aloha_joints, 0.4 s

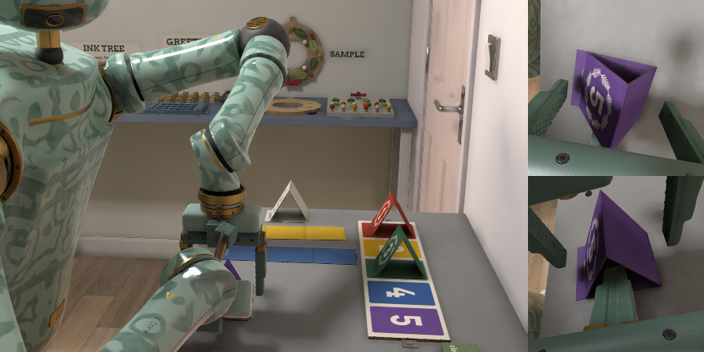R joints 56 45 -59 129 -120 59 -44, 421 -13 709, -2 83 -56, 100 2 0, 0. L joints 131 11 -113 120 -106 77 172, 425 15 733, 1 0 -100, 100 -1 1, 95. Torso joints 100. Base. Camera 583 -962 1200, -10 95 -29, 99 10 0
[2.282, 0.198, -1.967, 2.097, -1.843, 1.347, 2.997, 0.87, 0.982, 0.781, -1.022, 2.255, -2.091, 1.037, -0.764, 0.00, 0.100, 0.000, 0.000, 0.000]

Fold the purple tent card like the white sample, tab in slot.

[2.380, 0.157, -1.960, 2.116, -1.820, 1.385, 2.694, 0.86, 1.004, 0.810, -1.001, 2.277, -2.062, 1.063, -0.762, 0.00, 0.100, 0.000, 0.000, 0.000]
